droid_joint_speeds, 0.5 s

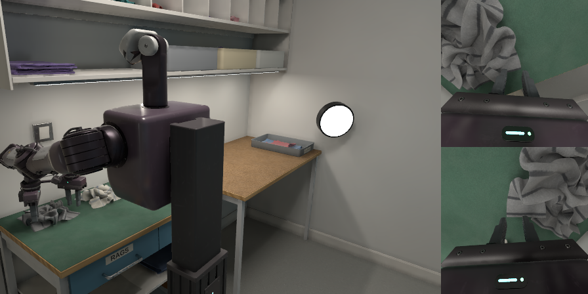R joints 63 -6 -24 20 -67 -70 -34, 632 -52 857, 0 0 -100, 90 44 0, 31. L joints 71 1 -53 18 -79 -40 -26, 634 116 859, 0 0 -100, -84 54 1, 29. Torso joints 770. Base. Camera -637 680 1517, 54 -80 -28, -82 -57 3

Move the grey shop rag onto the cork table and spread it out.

[-0.03, -0.04, -0.06, -0.15, 0.38, 0.12, -0.24, 0.75, 0.01, -0.17, 0.07, -0.43, 0.36, 0.01, -0.55, 0.74, -0.004, 0.000, 0.000, 0.000]
